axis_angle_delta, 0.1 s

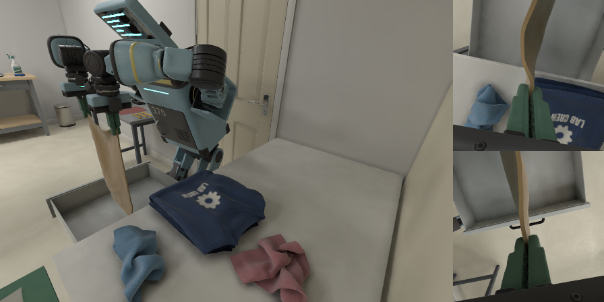R 417 -95 1102, 1 4 -100, 100 -9 0, 3. L 438 145 1097, -1 -3 -100, -100 10 1, 3. Base. Camera 770 820 1353, -75 -51 -43, -58 81 4

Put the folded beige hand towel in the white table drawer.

right position: 1.1 -0.2 -1.5; rotation: 0.17 0.95 -0.25 0.2; gripper: 0.0
left position: 1.1 -0.1 -1.5; rotation: 0.14 0.73 0.67 0.3; gripper: 0.0
base: 0.0 0.0 0.0
